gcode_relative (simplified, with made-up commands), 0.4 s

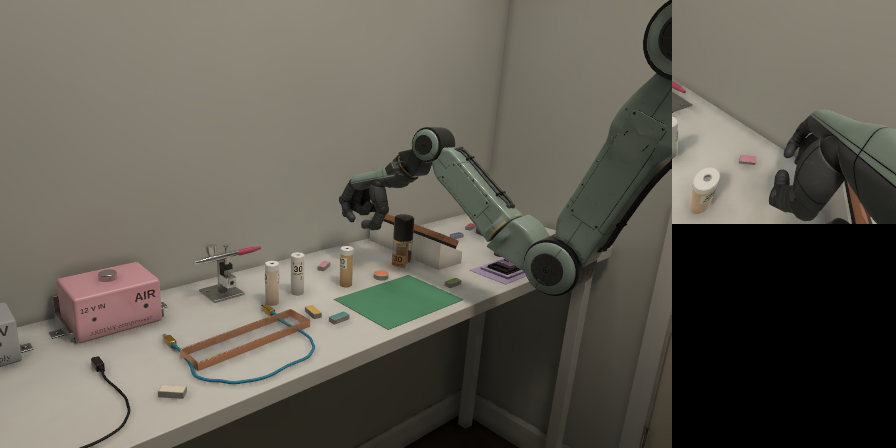R 674 -64 885, 17 12 -98, 97 -20 14, 12, tips 22 34 129, 24 78 130, 8 53 89, -13 48 80. Base. Camera 14 966 1280, 55 -78 -31, -81 -58 3

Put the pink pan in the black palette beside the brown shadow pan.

G91 G1 X40.8 Y26.3 Z-44.0 A7.6 B3.7 C17.2 S11.3
